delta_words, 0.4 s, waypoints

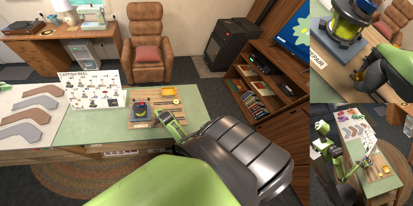R 19 730 351, 0 100 -1, -31 1 95, 15, tips 15 24 124, 15 64 125, 7 45 64, -10 42 56. Base. Head -31 56. Camera 759, 0 83 56, 100 0 0

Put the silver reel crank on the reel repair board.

R left 1 up 41 cw 1 close 4t500503500i501497499m499499510r500498510 B500500500 E500500
